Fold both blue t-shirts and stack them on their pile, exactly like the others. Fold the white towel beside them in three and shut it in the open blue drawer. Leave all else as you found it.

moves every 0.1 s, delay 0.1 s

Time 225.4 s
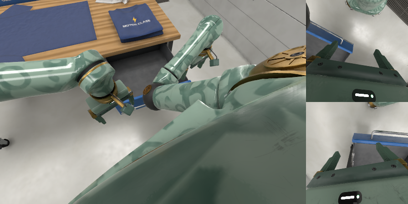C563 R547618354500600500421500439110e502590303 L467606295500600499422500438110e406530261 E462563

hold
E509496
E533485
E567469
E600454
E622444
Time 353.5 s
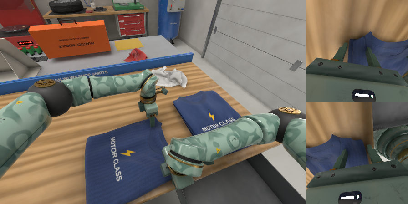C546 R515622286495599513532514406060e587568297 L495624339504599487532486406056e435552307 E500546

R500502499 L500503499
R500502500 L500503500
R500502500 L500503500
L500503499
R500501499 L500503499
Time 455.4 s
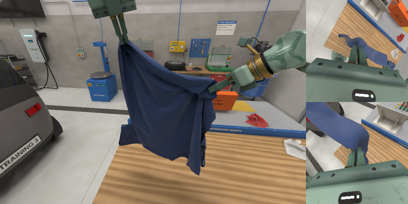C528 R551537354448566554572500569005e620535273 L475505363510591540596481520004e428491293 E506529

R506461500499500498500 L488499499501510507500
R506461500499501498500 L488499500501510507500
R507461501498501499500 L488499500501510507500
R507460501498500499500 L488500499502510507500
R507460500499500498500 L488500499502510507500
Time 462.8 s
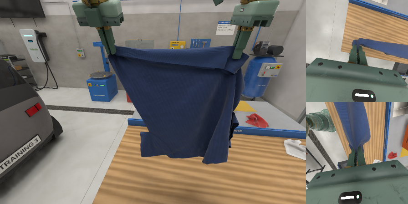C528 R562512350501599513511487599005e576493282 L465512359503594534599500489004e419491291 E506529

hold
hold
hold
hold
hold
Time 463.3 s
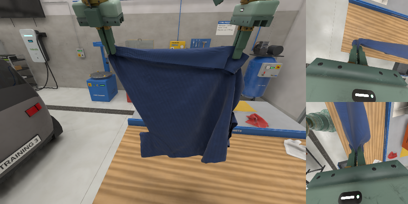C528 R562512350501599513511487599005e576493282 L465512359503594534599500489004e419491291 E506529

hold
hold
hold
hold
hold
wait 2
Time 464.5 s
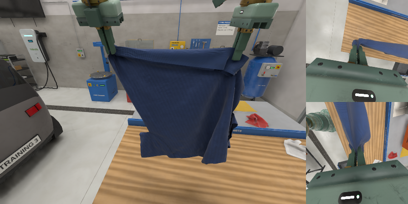C528 R562514350502599513511487598005e578494282 L465512359503594534599500489004e419491291 E506529

R504515499 L498499499
R503515499
R502514498 L497500500
R502514498 L497500500
R503513499 L497499500
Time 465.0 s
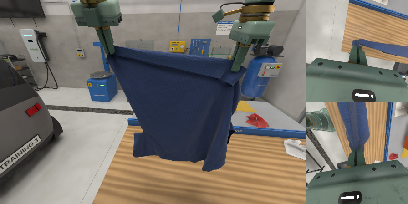C528 R564522350501599514510486599005e586497281 L464512359503594534599500489004e419491291 E506529

R502508499 L498499499500500500500
hold
L499499499
hold
hold
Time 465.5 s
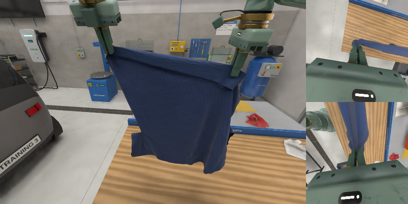C528 R564525350501599514510486599005e590499281 L463512359504594534599500489004e418492291 E506529

hold
hold
hold
hold
hold
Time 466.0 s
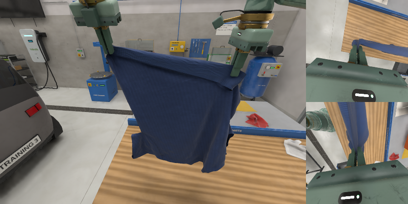C528 R564525350501599514510486599005e590499281 L463512359504594534599500489004e418492291 E506529

hold
hold
hold
hold
hold
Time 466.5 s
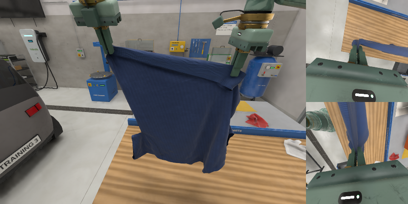C528 R564525350501599514510486599005e590499281 L463512359504594534599500489004e418492291 E506529

hold
hold
hold
hold
hold
hold
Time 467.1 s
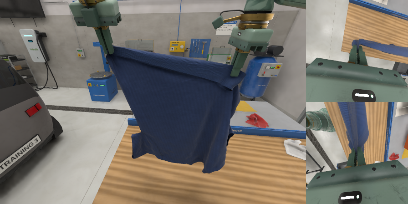C528 R564525350501599514510486599005e590499281 L463512359504594534599500489004e418492291 E506529

hold
R501499499500501499500
R500499499500507501500
R499499499500514503500
R498498499501517504500
R498498499501517504500
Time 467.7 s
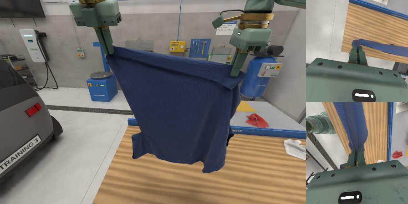C528 R564525350500599513521487597005e590499281 L463512359504594534599500489004e418492291 E506529

R499498498500518504500
R499498498500518504500
R499498499500518504500
R498498499500518504500
R498498499500518504500
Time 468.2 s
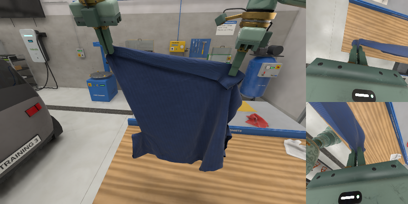C528 R563524349496599515555490583005e591500281 L463512359504594534599500489004e418492291 E506529

R498498499500518504500
R498498499500518504500
R499499499500518504500
R499499499500518504500
R498498499500518504500
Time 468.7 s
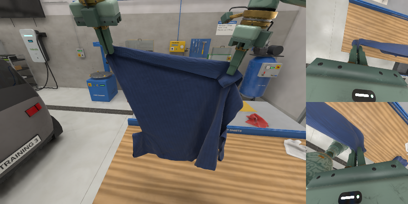C528 R562524349493598516577495563005e593501281 L463512359504594534599500489004e418492291 E506529

R498498499500518504500
R499498498501517504500
R499498499501518504500
R499498499500518504500
R499498499500518504500
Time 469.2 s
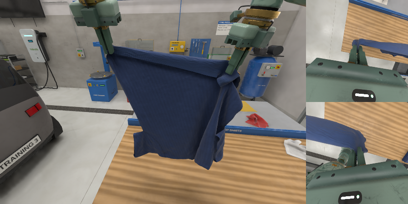C528 R561523349491598520594502535005e595503281 L463512359504594534599500489004e418492291 E506529

R499499499500518504500
R499499499500518504500
R499498499500517504500
R500498499500511502500
hold
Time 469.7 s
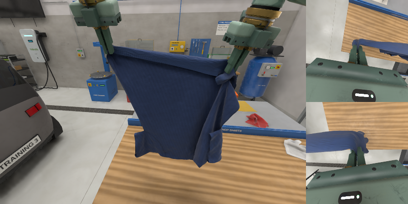C528 R560522349490597523599510503005e596504281 L463512359504594534599500489004e418492291 E506529

hold
hold
hold
hold
hold
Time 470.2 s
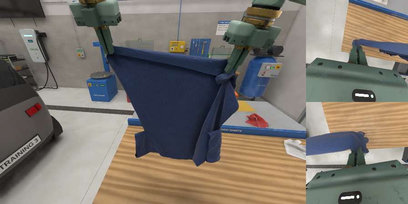C528 R560522349490597523599511500005e596504281 L463512359504594534599500489004e418492291 E506529

hold
hold
hold
hold
hold
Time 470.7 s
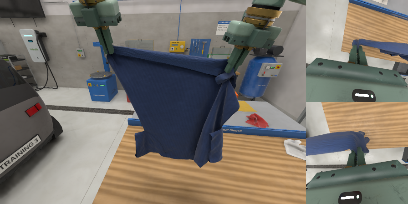C528 R560522349490597523599511500005e596504281 L463512359504594534599500489004e418492291 E506529

hold
hold
hold
hold
hold
R496500500
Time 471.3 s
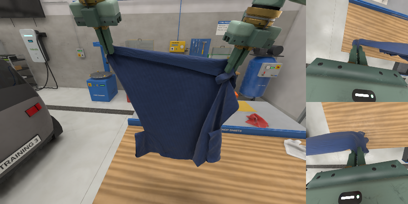C528 R560522349490597523599511500005e596504281 L463512359504594534599500489004e418492291 E506529

R493500501501501500500
hold
hold
R500499499
hold
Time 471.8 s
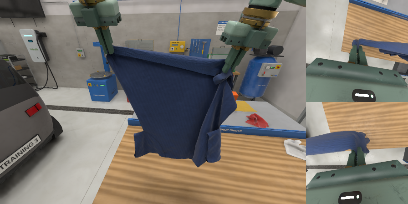C528 R558522349490597524599511499005e596504281 L463512359504594534599500489004e418492291 E506529

hold
hold
hold
B500501498
B501504488
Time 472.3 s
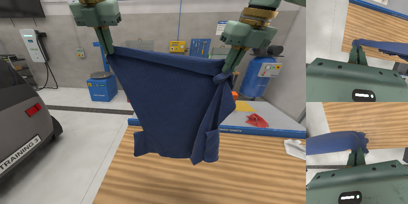C528 R558522349490597524599511499005e596504281 L463512359504594534599500489004e418492291 E506529

B503508473
B505512457
B507516445
B508518436
B509520431
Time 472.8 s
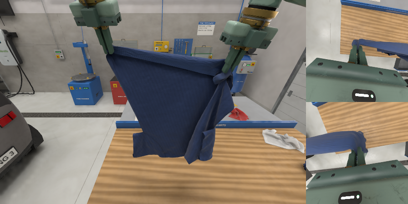C528 R558522349490597524599511500005e595504283 L463512359504594534599500489004e418492289 E506529

B509520430
B508519433
B507517440
B506515450
B504511464
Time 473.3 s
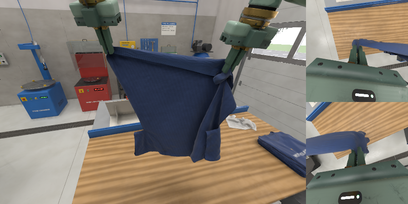C528 R558522349490597524599511500005e595504283 L463512359504594534599500489004e418492289 E506529

B502506480
hold
hold
hold
hold
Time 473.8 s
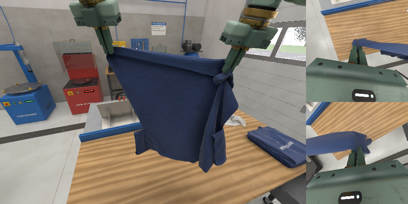C528 R558522349490597524599511500005e595504281 L463512359504594534599500489004e418492291 E506529

hold
R499499500500500500500
R500499499 L500499499
hold
hold
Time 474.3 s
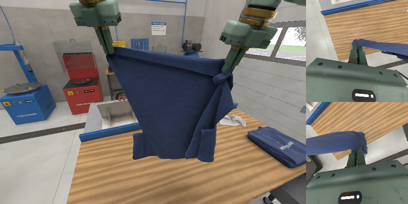C528 R558522349490597524599511500005e596504281 L463512359504594534599500489004e418492291 E506529

hold
hold
hold
R488500488499504501500 L492499505501504503500
R476499477498508502500 L484499511503508505500
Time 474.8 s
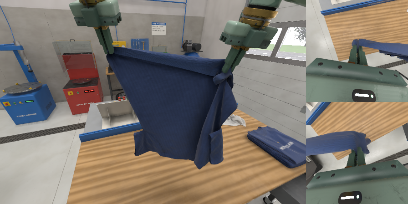C528 R558522349489597524599511499005e596504281 L463512360503594534599501488004e418491291 E506529

R470499473497510502500 L480499513503509506500
R469499473497510503500 L479500513503509506500
R470499473497509503500 L481500513504509506500
R471499473497509503500 L483499513504509506500
R472499476497509503500 L486499511503508506500
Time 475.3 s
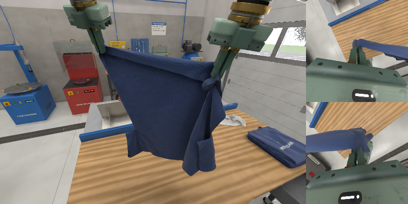C528 R542522335489597522597515482005e596504281 L453512367500592539595512472004e417493291 E506529

R473499479497508502500 L488499509502507506500
R474499481497507502500 L489499509502507506500
R474499481498507502500 L490500509502507506500
R474500481498507501500 L490500508502507506500
R474499481498507501500 L490499508502507506500
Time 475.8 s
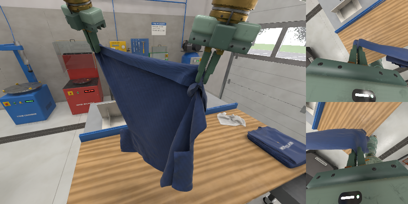C528 R528522324488597519593518468005e591503283 L447512372496590542589523460004e416493292 E506529

R474499481498507502500 L490499508502506505500
R474499481498508502500 L490499508502506505500
R473499483498507501500 L491499507502507506500
R472499484498507501500 L492499506501507507500
R471499484498507502500 L493499505501506507500
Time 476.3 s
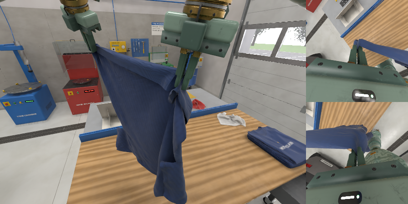C528 R513522315488598517588519456005e583501286 L441512377492589546580533450004e416494293 E506529

R471500484498507502500 L494499505501506506500
R472500484498507501500e475501507 L494499506501506506500
R472499484498508501500 L494499506501506507500
R471499485498508501500 L493500506501506507500
R471499485498507501500 L493500505501507506500
